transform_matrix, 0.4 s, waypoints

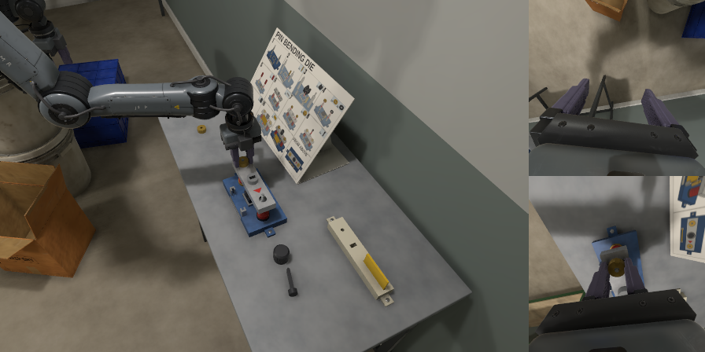R 492 -433 118, 0 0 -100, 99 -17 0, 29. L 151 221 153, 0 0 -100, 48 88 0, 94. Base. Camera 215 -1030 818, 32 56 -76, 86 -51 -1
right matrix: 0.172 0.985 -0.002 0.492 0.985 -0.172 -0.004 -0.433 -0.005 -0.001 -1.000 0.118; gripper: 0.029
left matrix: -0.879 0.477 -0.001 0.151 0.477 0.879 0.001 0.221 0.002 0.001 -1.000 0.153; gripper: 0.094
base: 0.000 0.000 0.000

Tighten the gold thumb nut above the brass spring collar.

right matrix: 0.856 0.516 -0.004 0.492 0.516 -0.856 -0.001 -0.433 -0.003 -0.001 -1.000 0.118; gripper: 0.019
left matrix: -0.879 0.477 -0.001 0.150 0.477 0.879 0.001 0.220 0.002 0.000 -1.000 0.153
